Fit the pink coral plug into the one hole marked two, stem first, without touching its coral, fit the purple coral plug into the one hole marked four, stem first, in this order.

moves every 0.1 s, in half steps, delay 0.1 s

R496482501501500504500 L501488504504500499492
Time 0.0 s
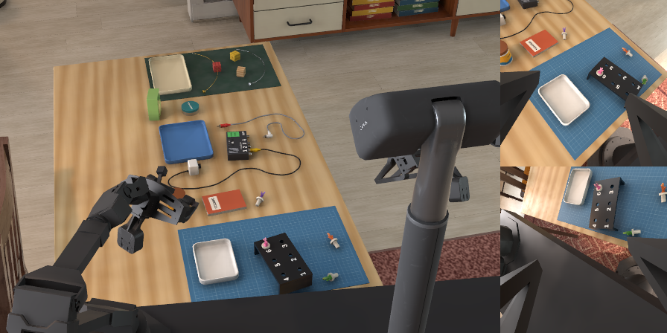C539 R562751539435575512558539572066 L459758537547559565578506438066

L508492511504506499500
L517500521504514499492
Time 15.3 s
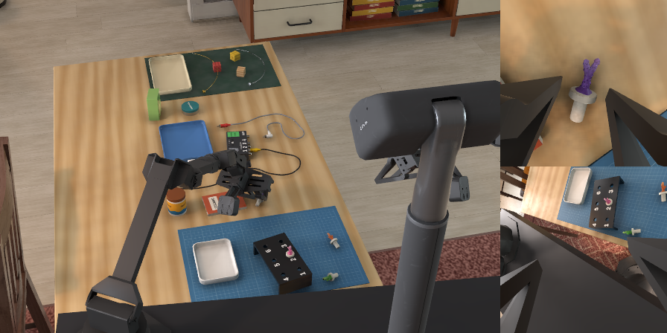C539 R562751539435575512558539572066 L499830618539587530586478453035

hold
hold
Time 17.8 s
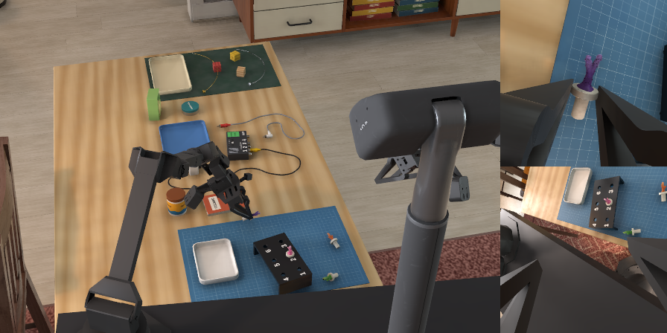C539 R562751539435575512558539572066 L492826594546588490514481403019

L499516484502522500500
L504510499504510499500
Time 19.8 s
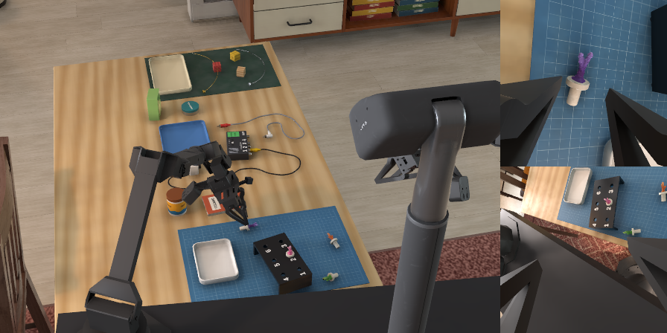C539 R562751539435575512558539572066 L489824590535592485506481402035

L520466508520508580500
L516484509520508580500
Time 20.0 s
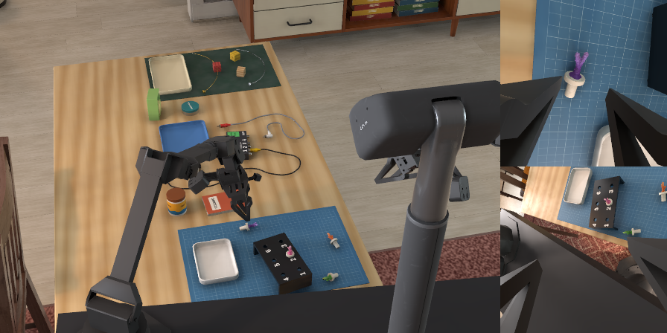C539 R562751539435575512558539572066 L491820590518598487508486401035

L510502508518506570500
L506502511515504554500
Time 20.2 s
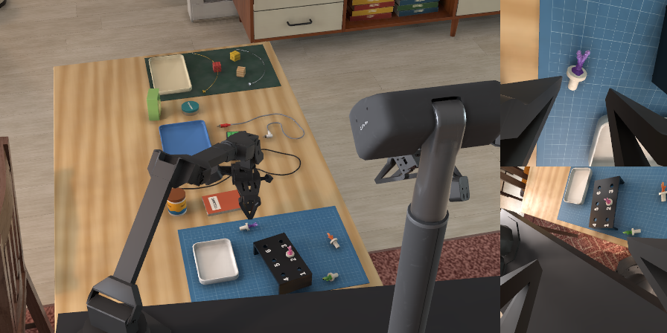C539 R562751539435575512558539572066 L492820590495600492508492401035

L503496514513502532500
hold
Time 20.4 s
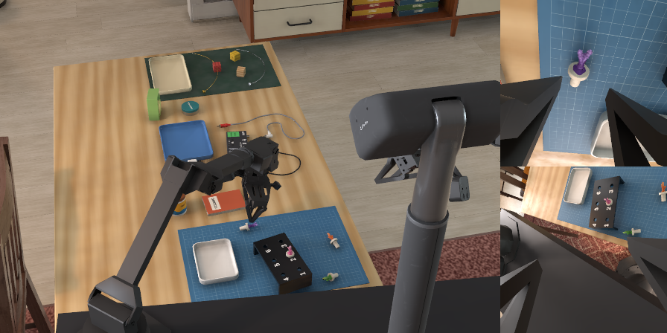C539 R562751539435575512558539572066 L492821589481598495508496400035

L501484514507500505500
L505482513
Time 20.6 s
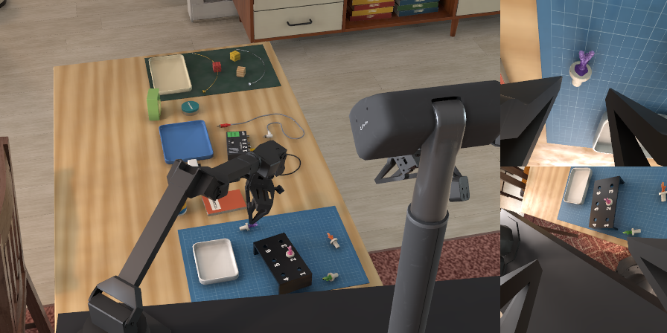C539 R562751539435575512558539572066 L492822589472596497507499400035

hold
hold
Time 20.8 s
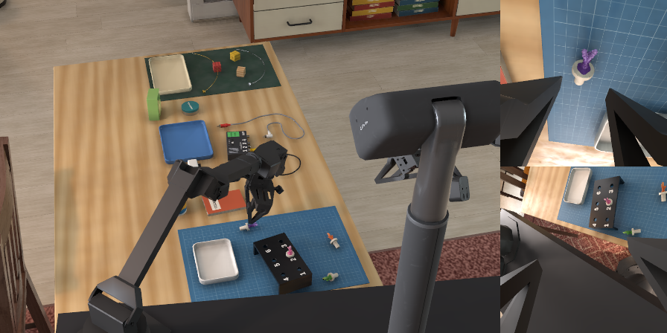C539 R562751539435575512558539572066 L492822590471596497507499400035

L500492510506498499500
L492504510506496499500
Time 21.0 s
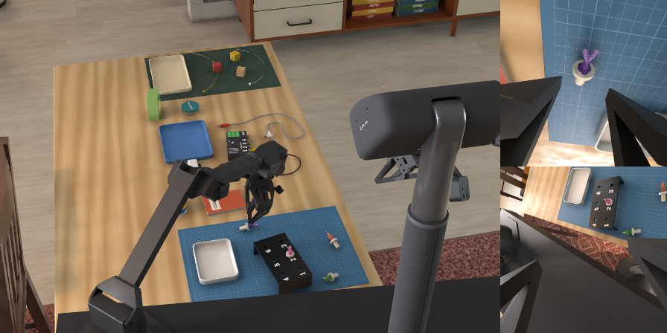C539 R562751539435575512558539572066 L492823590470595497507499400035

L492518510
L492528510504496499500
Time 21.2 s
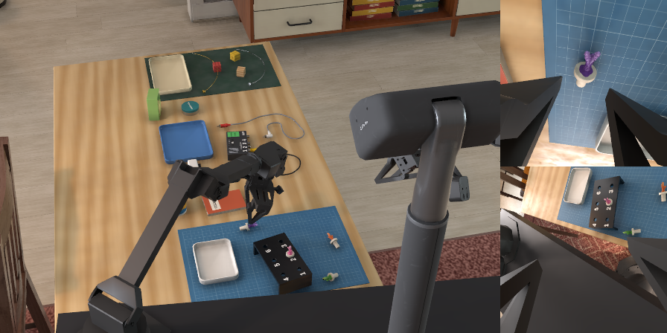C539 R562751539435575512558539572066 L492824590471596498507500400035

L495526513506496499500
L499516516
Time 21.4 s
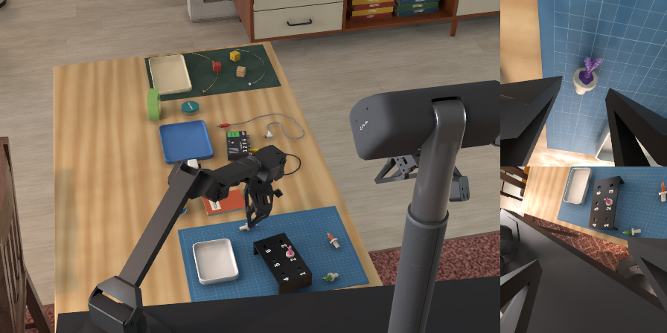C539 R562751539435575512558539572066 L491827590471596498508500400035

L501506516
L501498514
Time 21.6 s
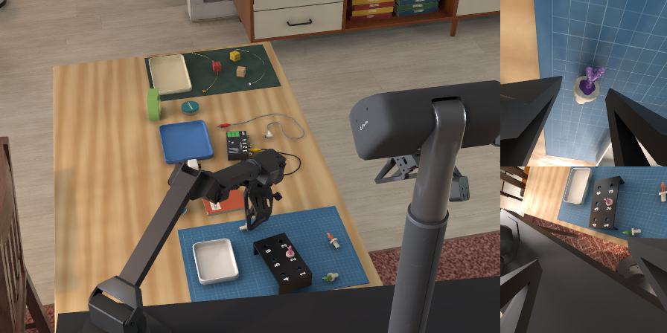C539 R562751539435575512558539572066 L491829590470595498508501400035

L503490516
hold
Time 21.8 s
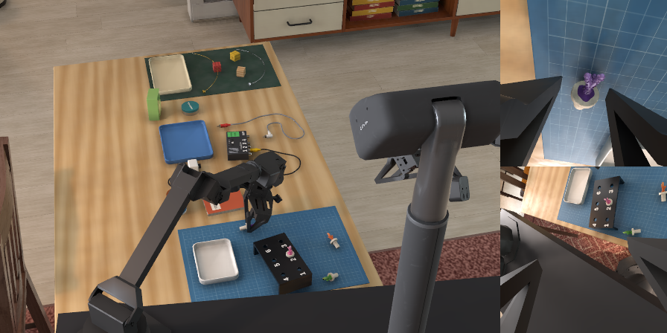C539 R562751539435575512558539572066 L491831590470595498508501400035

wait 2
L503482516507498496478
hold
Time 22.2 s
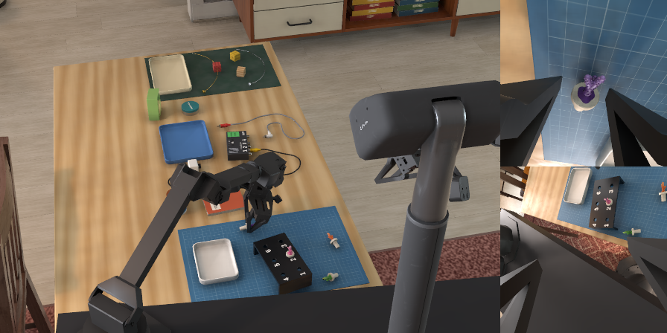C539 R562751539435575512558539572066 L491831590470595498508501400035

hold
hold
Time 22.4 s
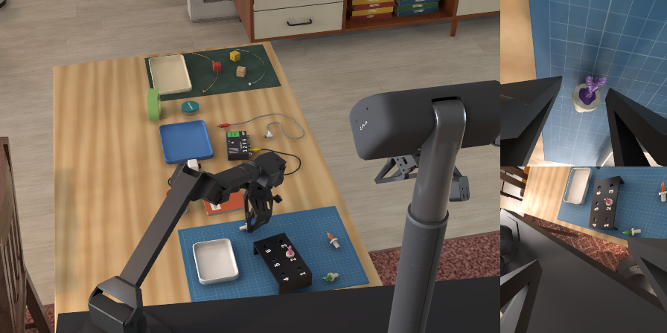C539 R562751539435575512558539572066 L491831591471596499509502400035

hold
hold
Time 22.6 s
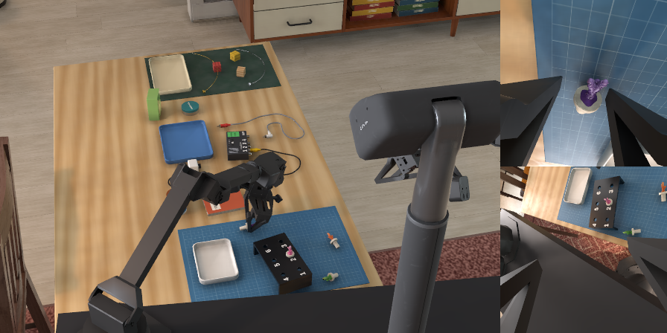C539 R562751539435575512558539572066 L491831591471596499508502400035

hold
hold
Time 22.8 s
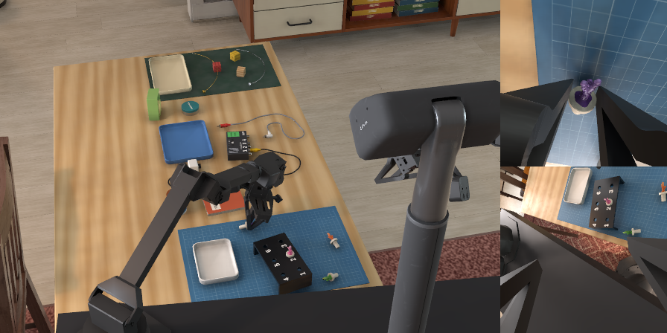C539 R562751539435575512558539572066 L491831591471596499508502400019

hold
L500482510504498499490
hold
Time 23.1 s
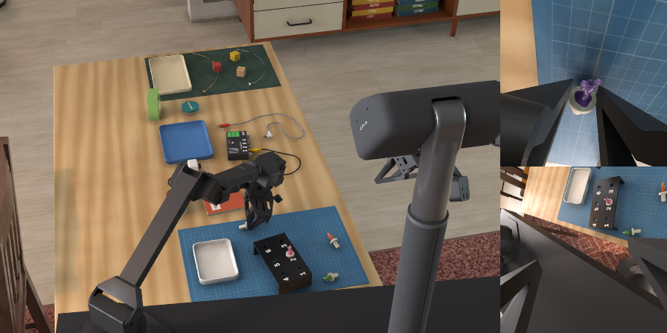C539 R562751539435575512558539572066 L491831591471596499508502400019

hold
hold
L510460510505502495500
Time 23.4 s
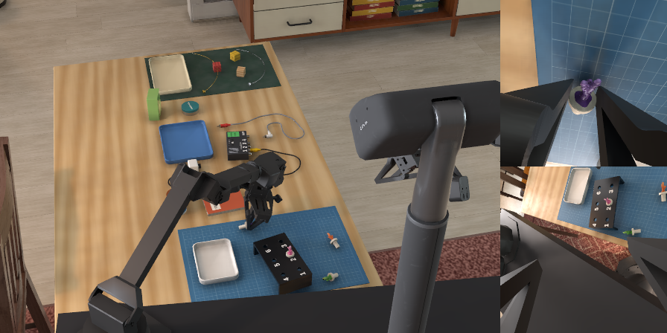C539 R562751539435575512558539572066 L491831591470596499509502400018

L518440507508504490500
L527418490509506482500
L537398472510508469500
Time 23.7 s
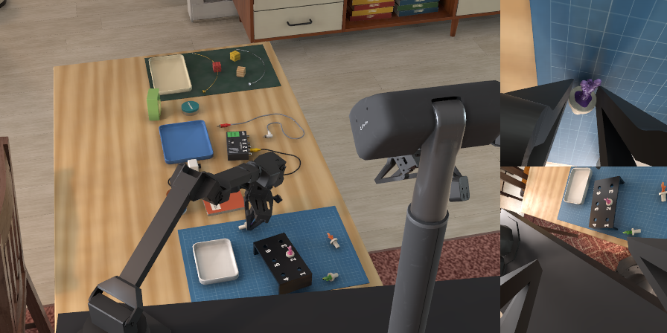C539 R562751539435575512558539572066 L491831591471596499508502400018

L550388447509512455500
L561392420509514445500
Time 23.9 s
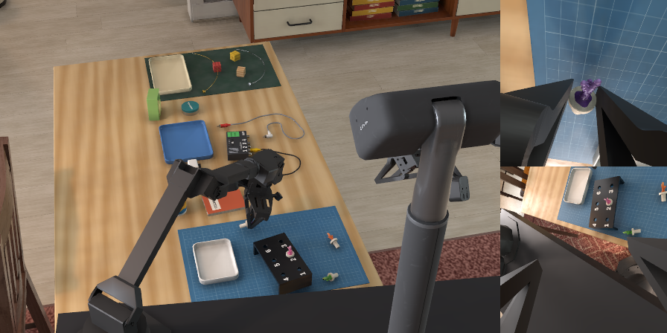C539 R562751539435575512558539572066 L492826589476597500507501400018

L565400399507514437500
L566408386507514433500
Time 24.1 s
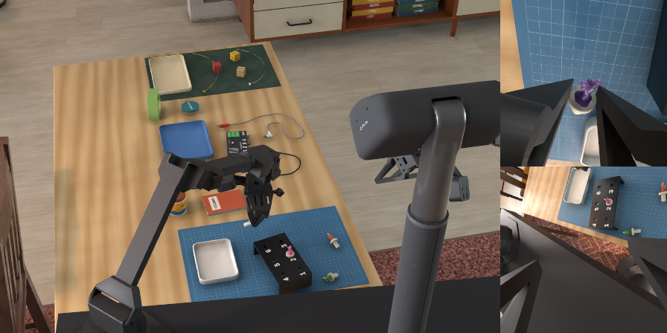C539 R562751539435575512558539572066 L495822585484599500505501400018

L567420378506516431500
L566432376506514431500
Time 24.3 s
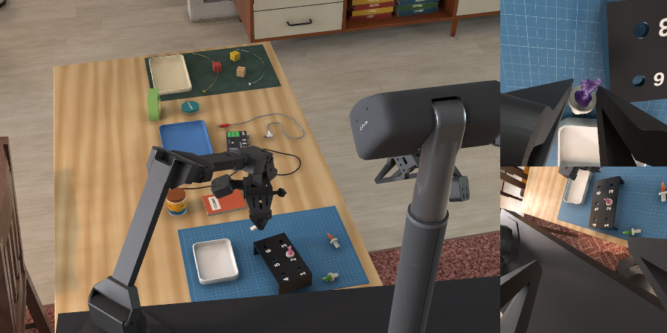C539 R562751539435575512558539572066 L500815574505600501500501400018

L564444376506514431500
L559456382507512433500
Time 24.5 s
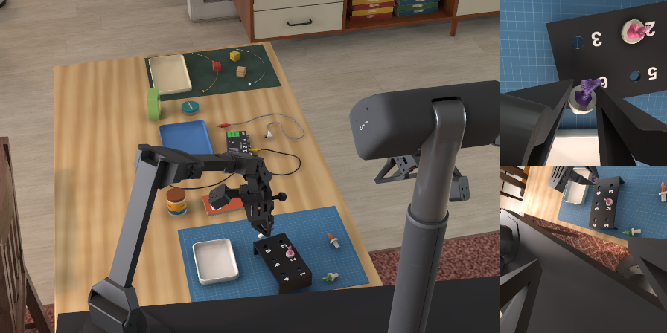C539 R562751539435575512558539572066 L504812564522598500494501400018

L548468398507508443500
L537482421503502454500
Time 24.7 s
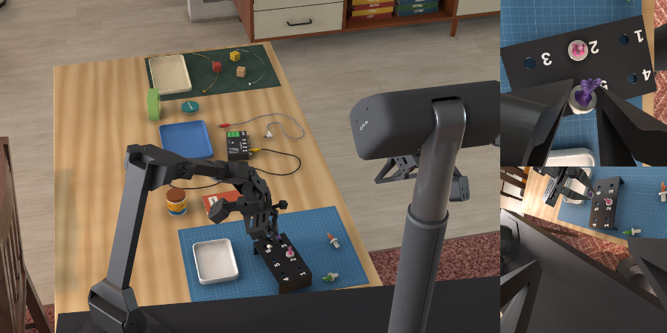C539 R562751539435575512558539572066 L509810554539592498489503401018

L524496450
L513506473499498484500
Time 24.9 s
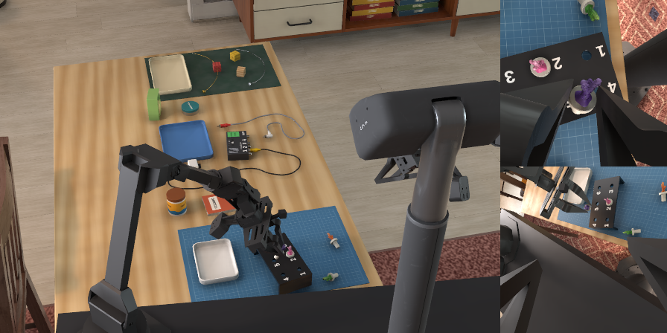C539 R562751539435575512558539572066 L511810546550586497487505401018

L506502491
hold
